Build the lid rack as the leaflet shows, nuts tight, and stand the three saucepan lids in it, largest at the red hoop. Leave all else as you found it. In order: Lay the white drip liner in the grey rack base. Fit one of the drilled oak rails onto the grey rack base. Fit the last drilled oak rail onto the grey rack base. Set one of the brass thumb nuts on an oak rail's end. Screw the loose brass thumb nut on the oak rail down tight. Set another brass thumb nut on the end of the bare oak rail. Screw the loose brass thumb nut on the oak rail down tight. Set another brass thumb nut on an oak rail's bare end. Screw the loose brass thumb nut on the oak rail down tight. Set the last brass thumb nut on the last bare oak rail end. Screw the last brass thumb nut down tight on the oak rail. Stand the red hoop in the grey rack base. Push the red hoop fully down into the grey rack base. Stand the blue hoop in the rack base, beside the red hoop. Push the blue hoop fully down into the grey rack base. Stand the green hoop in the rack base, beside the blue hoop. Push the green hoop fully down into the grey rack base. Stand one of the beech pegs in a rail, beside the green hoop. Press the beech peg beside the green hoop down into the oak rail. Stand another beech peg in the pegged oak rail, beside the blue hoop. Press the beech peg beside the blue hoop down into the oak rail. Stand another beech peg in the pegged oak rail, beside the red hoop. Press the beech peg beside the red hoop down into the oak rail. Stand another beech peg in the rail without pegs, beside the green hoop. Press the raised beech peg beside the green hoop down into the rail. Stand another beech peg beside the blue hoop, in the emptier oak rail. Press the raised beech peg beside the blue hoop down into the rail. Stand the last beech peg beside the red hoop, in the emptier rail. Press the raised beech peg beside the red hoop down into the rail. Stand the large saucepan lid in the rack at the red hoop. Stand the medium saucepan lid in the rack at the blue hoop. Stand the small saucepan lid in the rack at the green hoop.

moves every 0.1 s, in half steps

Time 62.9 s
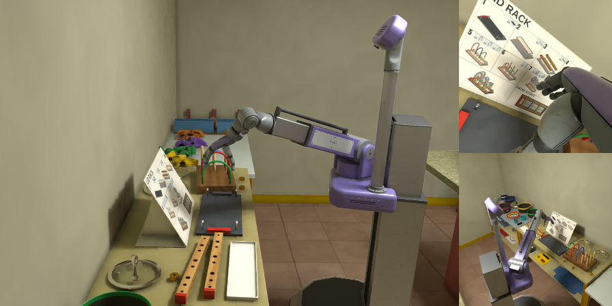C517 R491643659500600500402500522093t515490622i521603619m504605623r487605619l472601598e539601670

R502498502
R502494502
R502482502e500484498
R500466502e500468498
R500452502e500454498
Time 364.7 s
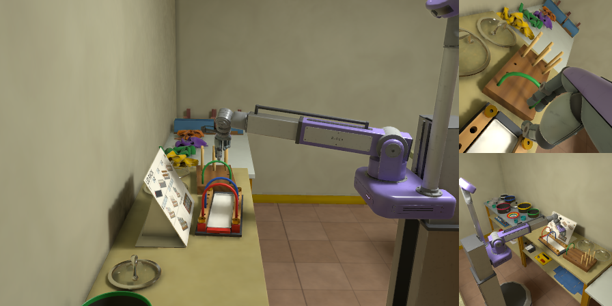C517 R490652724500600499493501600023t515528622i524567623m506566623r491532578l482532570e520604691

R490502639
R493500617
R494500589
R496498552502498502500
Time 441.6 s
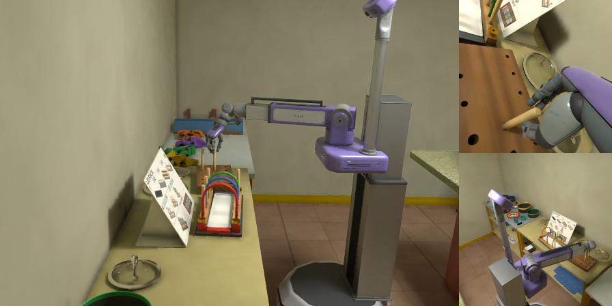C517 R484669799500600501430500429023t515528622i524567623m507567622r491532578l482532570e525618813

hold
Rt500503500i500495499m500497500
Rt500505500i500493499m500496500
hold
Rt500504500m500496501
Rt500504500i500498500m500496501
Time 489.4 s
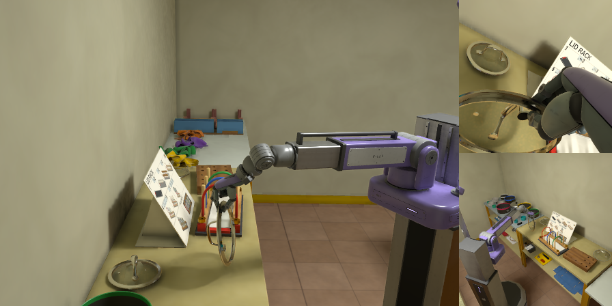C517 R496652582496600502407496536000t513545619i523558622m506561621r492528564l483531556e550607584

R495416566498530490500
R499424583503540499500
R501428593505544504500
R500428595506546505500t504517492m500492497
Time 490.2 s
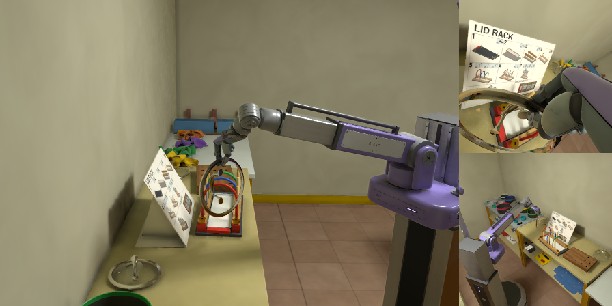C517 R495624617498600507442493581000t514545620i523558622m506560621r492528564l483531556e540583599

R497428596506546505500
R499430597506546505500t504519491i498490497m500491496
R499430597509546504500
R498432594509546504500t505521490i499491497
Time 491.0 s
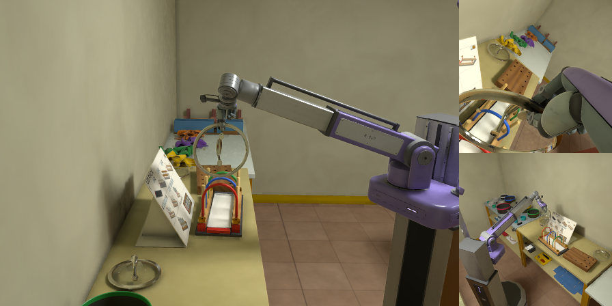C517 R493602652500599515497485599000t514545621i523558622m506559621r492528564l483531556e523565618

R500504547504522500500
R501510531504514500500
hold
R503500504
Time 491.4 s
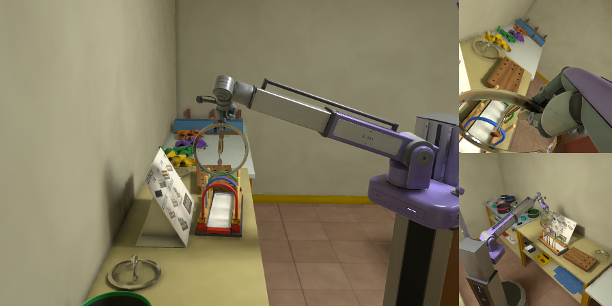C517 R493604657501598517505483598000t514545621i523558622m506559621r492528564l483531556e519567623

hold
hold
hold
hold
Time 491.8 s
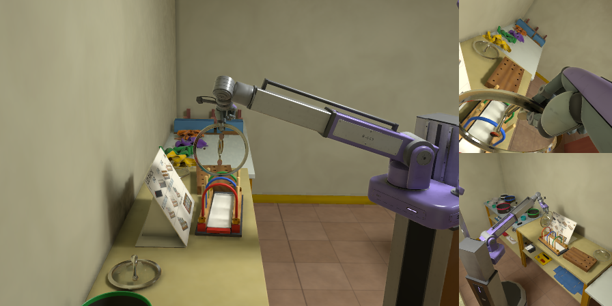C517 R493604657501598518505482598000t514545621i523558622m506559621r492528564l483531556e519567623

R504494500
hold
R504494500t505521489i498490497
R504494500
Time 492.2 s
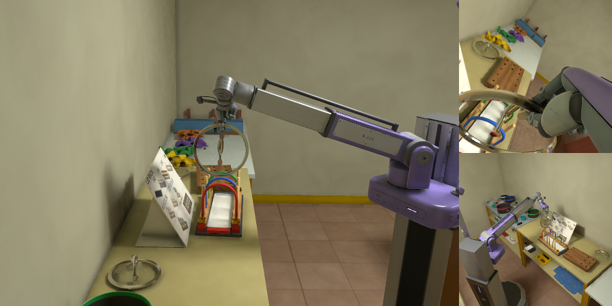C517 R493604657501598518505482598000t514545621i523558622m506559621r492528564l483531556e519567623

hold
hold
R502510501497508501500
R499526502497514501500
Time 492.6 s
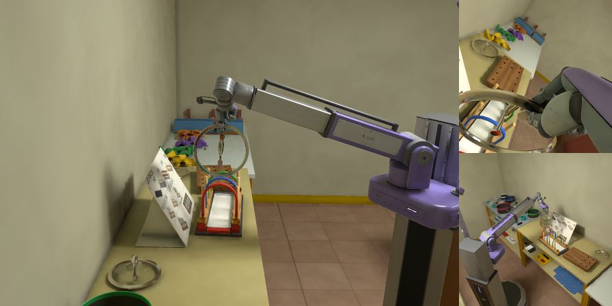C517 R494605657501599517508483598000t514545621i523558622m506559621r492528564l483531556e519567623

R499540502497516501500
R500540500498512499500
R502540496
R502540496
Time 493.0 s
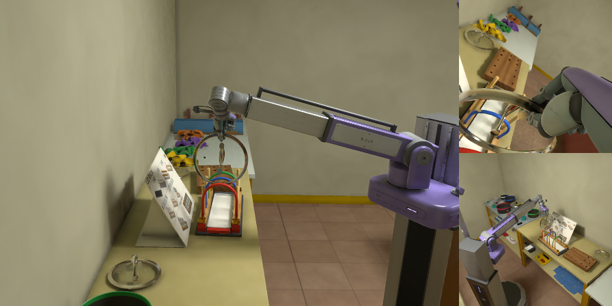C517 R493615657503599515515484598000t514545621i523558622m506559621r492528564l483531556e516574623

R503540495
R504540495
R504538497
R503540499499500502500
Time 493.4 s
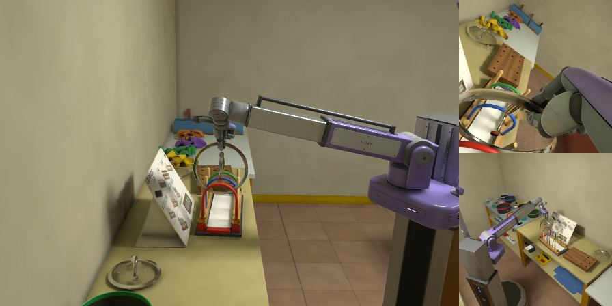C517 R493624656503599515515484598000t514545621i523558622m506559621r492528564l483531556e516582623

R501548503496500500500t506522488m499491497
R502556505493500501500
R503566508490502502500
R505570509488500501500
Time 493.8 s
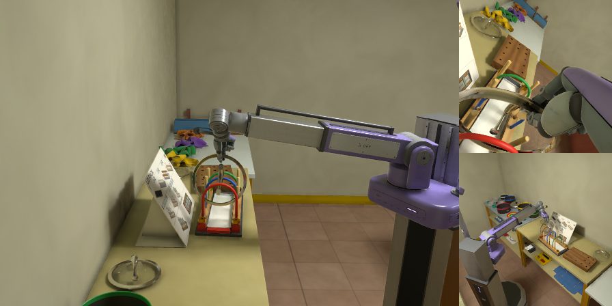C517 R493637657502599510515489598000t514545621i523558622m506559622r492528564l483531556e516592625

R505572509488500501500
R503570508488500501500
R504556506
R502540505496500500500
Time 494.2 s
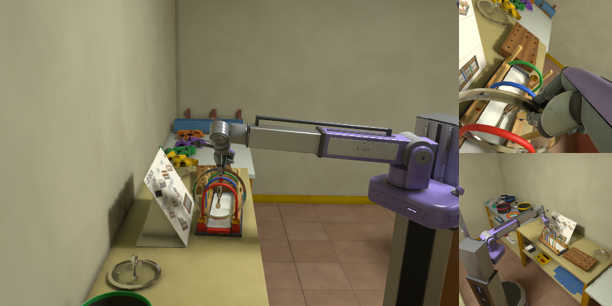C517 R493650658502600504515496599000t514545621i523558622m506559622r492528564l483531556e517602629

R503526504
R501524503
R499522502
R497514501m500490495
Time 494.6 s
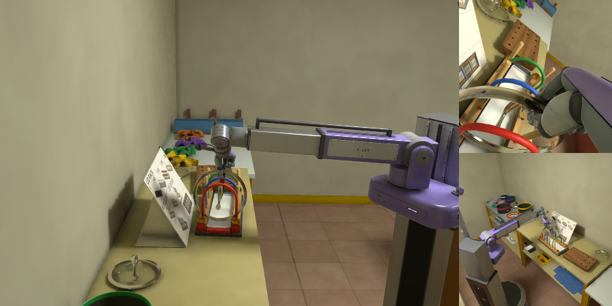C517 R494653659502600504515496599000t514545621i523558622m506560622r492528564l483531556e517606630

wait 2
R497506501t503511495i499495499m499494498r500500499
R496502503t500499500i500499500m499500500r500500501l499500500
R497500505i500501500r499500500l499500500
Rm500501500r500500499l501500500
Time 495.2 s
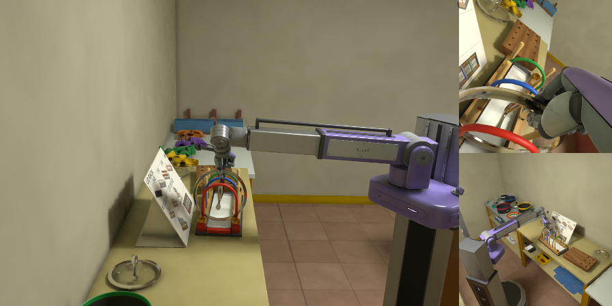C517 R493653659502600503515496599002t513543621i523559622m506561622r492528564l482531556e517606630

R500496504t501500499i500501500m500501500r500500499l501500500
R501494503t501499500i500502501m500502500r500500501l501500501
R502490501t501495500i500505501m500505500l500500502
R503488499t501489500r500500503l501499505
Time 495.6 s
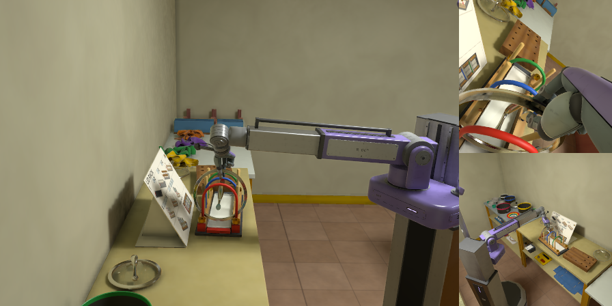C517 R493653659502600503515496599006t514541621i523561623m506563622r492528565l482531557e517605631

R503482495t501490500r500502509l501499507
R502476492t501494501i501500500m500500501l500500506
R501464494m500499500r500501505l499502509
R502458496m500498500r500501505l499502507
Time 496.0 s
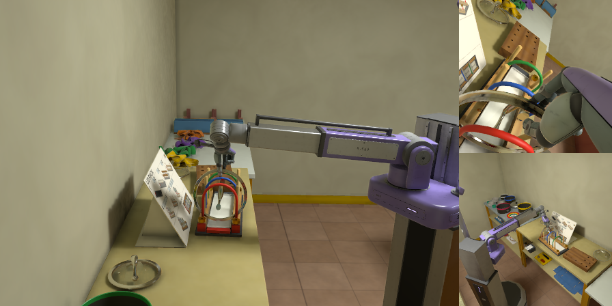C517 R493648658502600503515496599018t515532622i524564623m506566623r492530574l482531564e517601630

R503468499m500498500r500501503l500501503
Rm500498500r500501503l500501502
Rl500501502
Rm500498500
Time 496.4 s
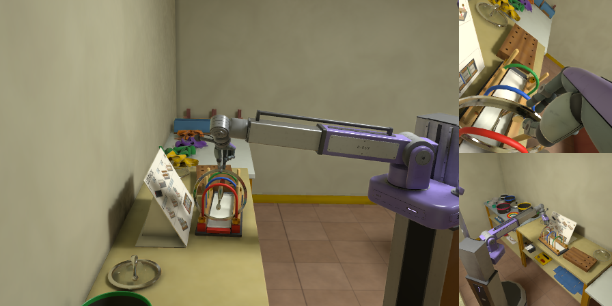C517 R493644658502600503515496599017t515532622i524564623m506565623r492531577l482532569e517598629

Rl500500502
hold
Rm501499499
R500500500
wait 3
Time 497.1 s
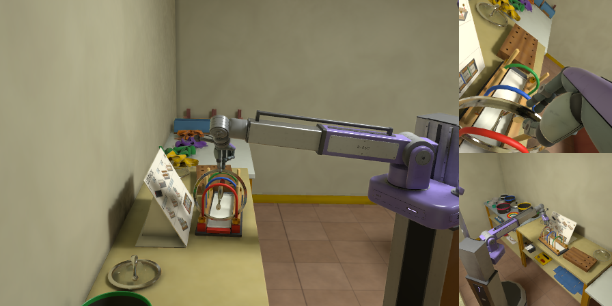C517 R493644658502600503515496599017t515532622i524564623m507564622r492531578l482532570e517598629

R500484500500486500500t500498500i500501500m499501500
R499472502497470501500t500495500i500505500m499505500
R500470504497452501500t500491500i500508500m499509500
R501478507499438502500t500492500i500508500m500508500
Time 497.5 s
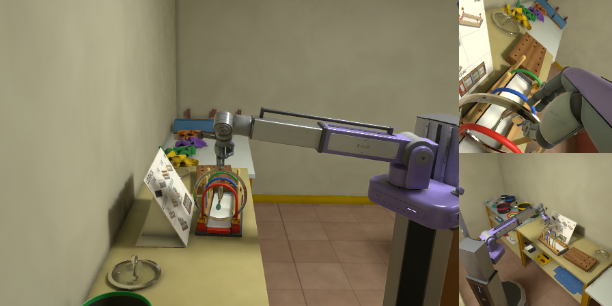C517 R493641658502600502497498600025t515527622i524568623m506568623r492531578l482532570e521595630

R498484508499432502500
R498488508499430502500
R498492508497430501500
R499494506497428501500
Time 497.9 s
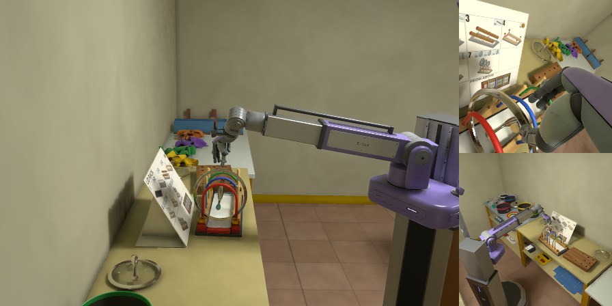C517 R492638660500600502452498587035t514522622i524573623m506573622r492531578l482532570e533593636

R498494508499428502500
R499494506499430502500
R498494508497430501500
R497496507498430499500
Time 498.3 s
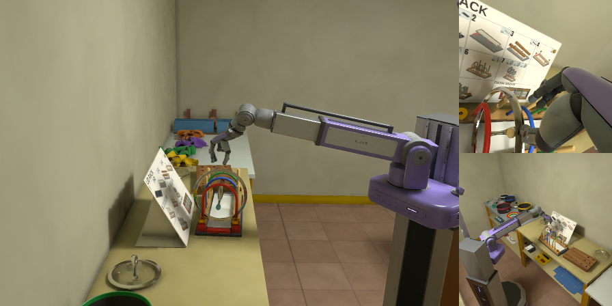C517 R491638661500600501416499555035t514522622i524573623m506573622r492531578l482532570e542592646

R497498507498428499500
R497500507498428499500
R498498508497432501500
R499498506497434501500
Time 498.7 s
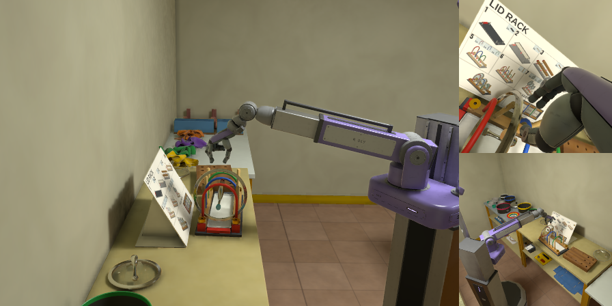C517 R491637662500600501400500510035t514522622i524573623m506573622r492531578l482532570e543592658

R498498504498446499500
R498500504498462499500
R499500502498480499500
hold
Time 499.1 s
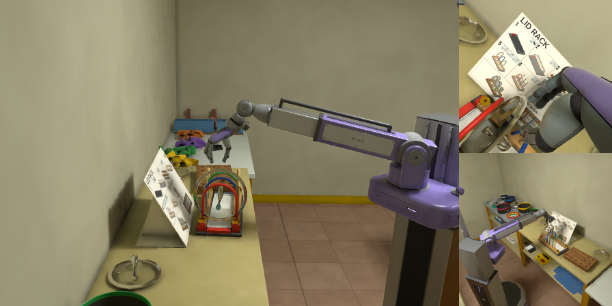C517 R490637663500600500402500481035t514522622i524573623m506573622r492531578l482532570e541592666

hold
hold
B500498500
B499494500
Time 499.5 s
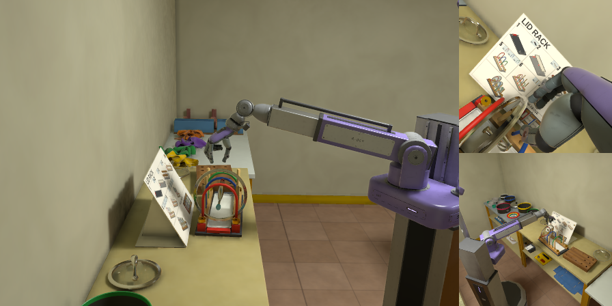C517 R490637663500600500402500481035t514522622i524573623m506573622r492531578l482532570e541592666

B498487500
B497479500
B497472500
B496465500
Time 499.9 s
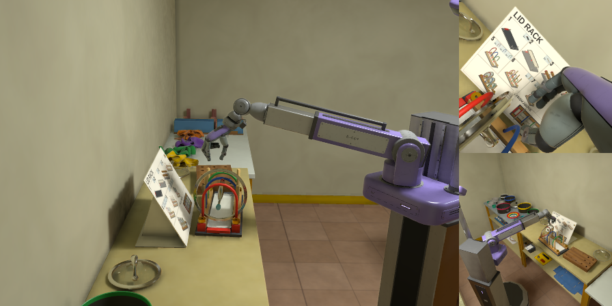C517 R486637672500600500402500481035t514522622i524573623m506573622r492531578l482532570e538592674

B495459500
B494453500
B493447500
B492443500
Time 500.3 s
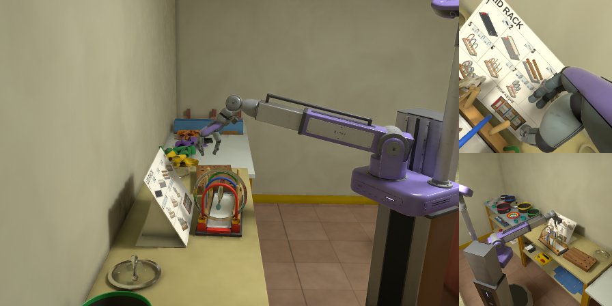C517 R478637691500600500402500481035t514522622i524573623m506573622r492531578l482532570e530592691

B492438500
R502498501 B492434500
B491430500
B490427500
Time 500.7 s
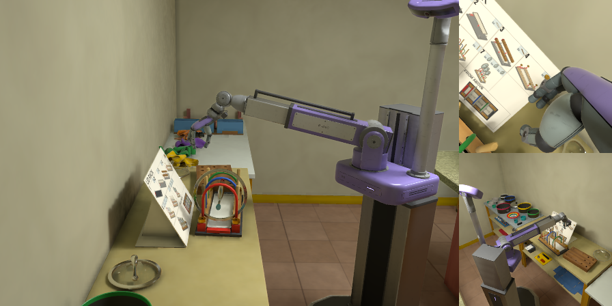C517 R468637716500600500402500481035t514522622i524573623m506573622r492531578l482532570e520592716

B490425500
B491426500
B491426500
B490424500
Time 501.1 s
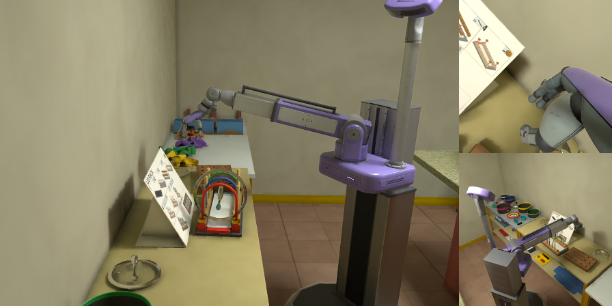C517 R455637745500600500402500481035t514522622i524573623m506573622r492531578l482532570e508592745

B490425500
B491427500
B491430500
B491433500
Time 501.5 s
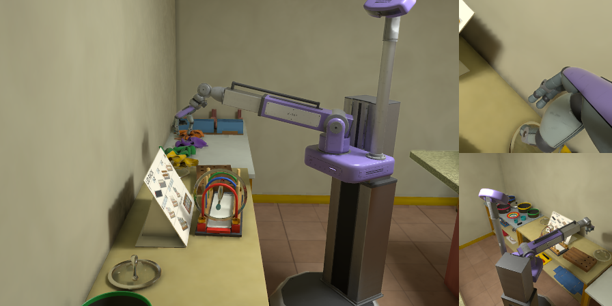C517 R444638773500600500402500481035t514522622i524573623m506573622r492531578l482532570e496592773

B492437500
B493441500
B493445500
B493452500
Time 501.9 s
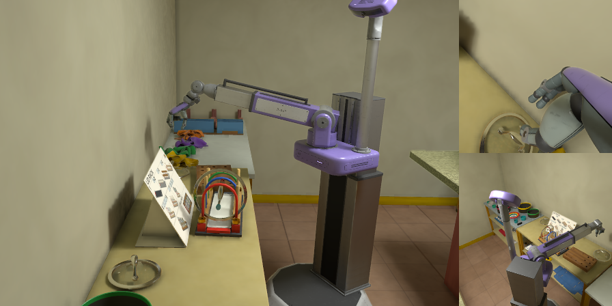C517 R434638796500600500402500481035t514522622i524573623m506573622r492531578l482532570e486592796

B494458499
B495465499
B496470500
B497477501
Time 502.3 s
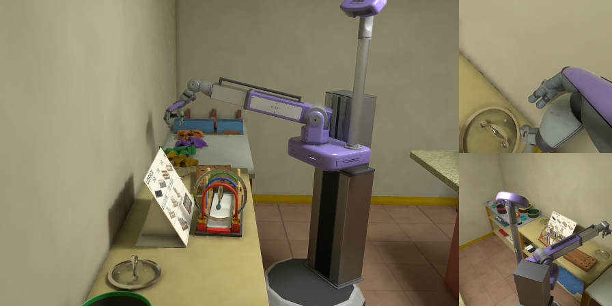C517 R429637808500600500402500481035t514522622i524573623m506573622r492531578l482532570e480592811

B499485500
B499492500
hold
hold
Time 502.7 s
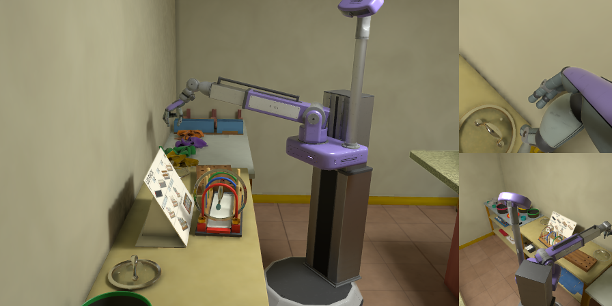C517 R428637812500600500402500481035t514522622i524573623m506573622r492531578l482532570e478592815

hold
hold
R500520500
R500544500
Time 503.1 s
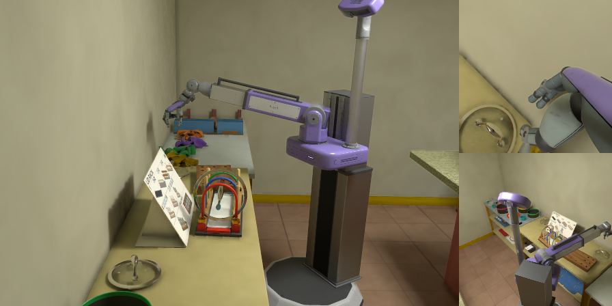C517 R428640812500600500402500481035t514522622i524573623m506573622r492531578l482532570e478593815

R500574500
R502592501
R499602502
R499598502
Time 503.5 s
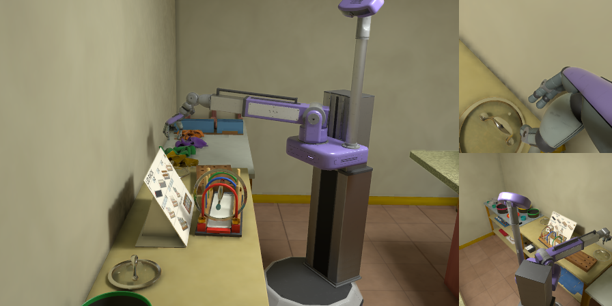C517 R428656812500600500402500481035t514522622i524573623m506573622r492531578l482532570e478607815

R499578502502498501500
R502554501
R502526501
R503510499
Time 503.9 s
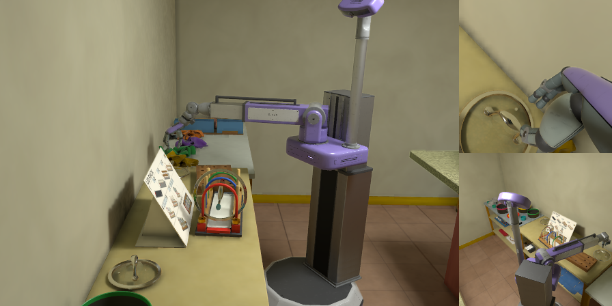C517 R427668812500600500402500480035t514522622i524573623m506573622r492531578l482532570e478618815

hold
hold
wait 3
R500496500
hold
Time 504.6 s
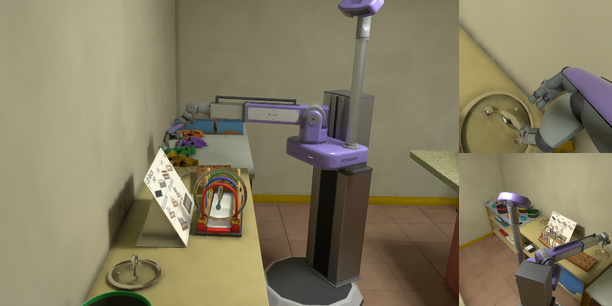C517 R427668812500600500402500480035t514522622i524573623m506573622r492531578l482532570e478618815

hold
hold
R497526501499508502500
R493552501499514502500
R489572499500518500500
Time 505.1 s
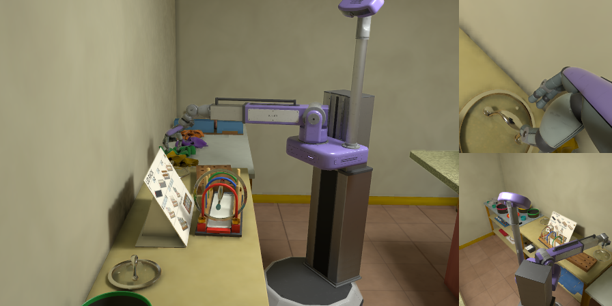C517 R426673812500600500401500485035t514522622i524573623m506573622r492531578l482532570e478622814

R489570499500518500500
R493558501500514500500
R497540501
R500530500
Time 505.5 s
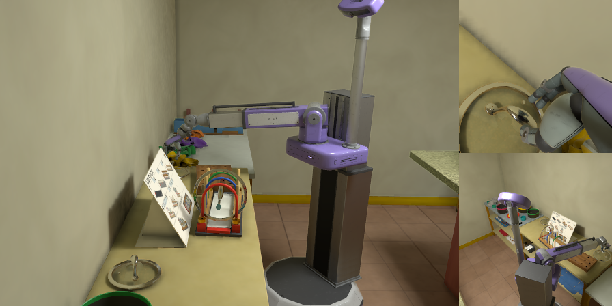C517 R425685812500600500400500494035t514522622i524573623m506573622r492531578l482532570e477632812

R503526499
R503528499
R502530501500502500500
R500520500
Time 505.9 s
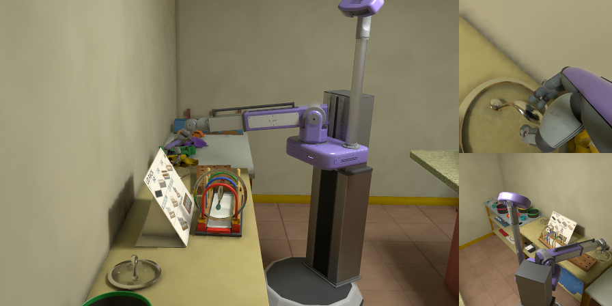C517 R425691812500600500400500494035t514522622i524573623m506573622r492531578l482532570e477637812

hold
hold
hold
Rt501504500i500496500m500497500
Rt501508500i500492500m500494500
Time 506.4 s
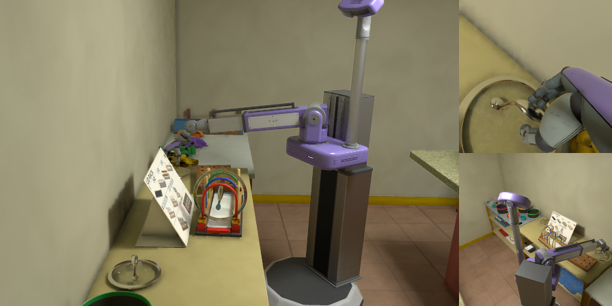C517 R425692812500600500400500495032t515524622i524571623m506571622r492531578l482532570e476638812

Rt500511500i500490500m500491501
Rt500511500i500492500m500490501
Rt500504500i500494499m500495500
Rt500504500i500495499m500495500
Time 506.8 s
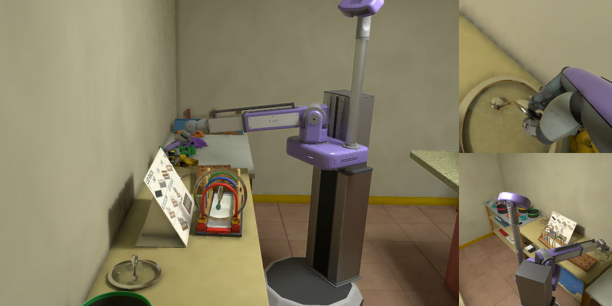C517 R425692812500600500400500495013t515533622i524561622m506561623r492531578l482532570e476638812

Rt500501499i500499500m500498499
Rt501507497i499498500m500496498r500500497l501500498
Rt502513495i498495499m500494497r500499496l502499496
Rt502514494i498493498m500494497r500499496
R503486499499498502500t501513495i499492498m500495498r500499496l502499496
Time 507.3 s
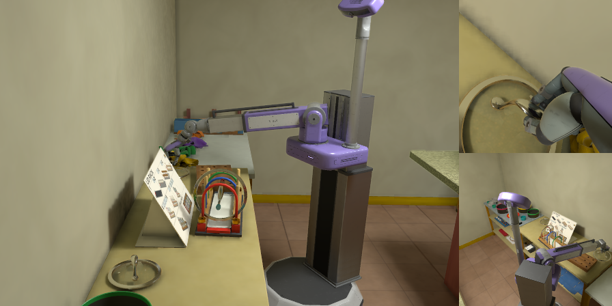C517 R425692812500600500400500495007t515536621i523560622m506557621r492530575l483531567e476638812

R503464493r500499496l501499496
R511440476500492500500t501511496i499492498r500499496l501499496
R520422448500482500500r500499496l501499496
R528414425500474500500r500499496l501500496
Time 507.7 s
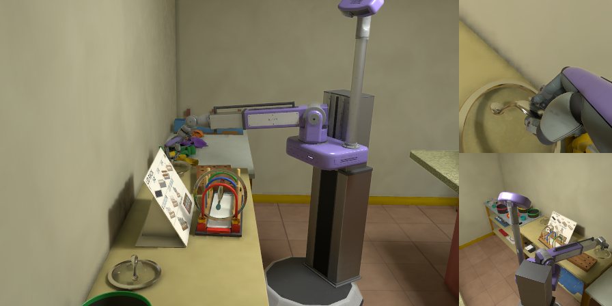C517 R426683807499600500401499489006t514537621i523560622m507556621r492529571l483530562e478630810

R533410411500470500500r500499496
R533410410500468500500r500499496l500500498
R534410408498466499500r500499496l500500498
R534410408498466499500
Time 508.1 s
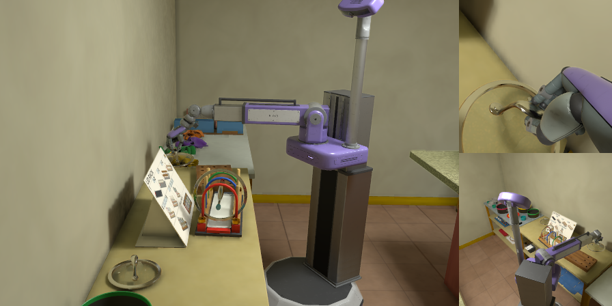C517 R432666790499600500405499468006t514537621i523559622m507556621r492528567l483530558e483616799

R534410408498468499500
R532410407500468500500
R532410407498468499500t503511496m499496498r499501498l500501500
R533410410498468499500
